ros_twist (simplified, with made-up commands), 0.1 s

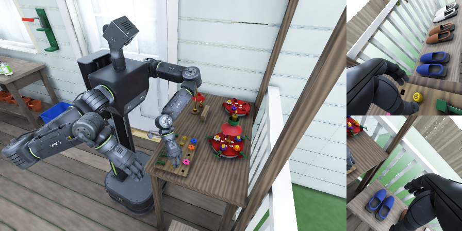R 402 -380 248, 0 0 -100, 99 17 0, 81, tips 13 -10 103, 18 89 104, 3 90 105, -11 90 102, -24 88 86. L 446 -162 59, 5 -3 -100, -85 53 -6, 41, tips 13 -12 105, 20 -66 106, 6 -66 105, -8 -34 55, -18 -33 50. Base. Camera 711 -630 774, -38 68 -62, 88 48 0

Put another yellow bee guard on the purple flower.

right_twist: {linear: {x: 0.000, y: 0.000, z: 0.000}, angular: {x: 0.00, y: 0.00, z: 0.00}}
right_gripper: {position: 0.081}
right_thumb: {thumb_x: 0.000, thumb_y: 0.000, thumb_z: 0.000}
right_index: {index_x: 0.000, index_y: 0.000, index_z: 0.000}
right_middle: {middle_x: 0.000, middle_y: 0.000, middle_z: 0.000}
right_ring: {ring_x: 0.000, ring_y: 0.000, ring_z: 0.000}
right_little: {little_x: 0.000, little_y: 0.000, little_z: 0.000}
left_twist: {linear: {x: -0.003, y: -0.002, z: -0.084}, angular: {x: 0.00, y: 0.00, z: 0.00}}
left_gripper: {position: 0.034}
left_thumb: {thumb_x: 0.000, thumb_y: -0.025, thumb_z: 0.000}
left_index: {index_x: 0.000, index_y: 0.039, index_z: 0.000}
left_middle: {middle_x: 0.000, middle_y: 0.032, middle_z: 0.000}
left_ring: {ring_x: 0.000, ring_y: 0.000, ring_z: 0.000}
left_little: {little_x: 0.000, little_y: 0.000, little_z: 0.000}
cmd_vel: {linear: {x: 0.000, y: 0.000}, angular: {z: 0.00}}
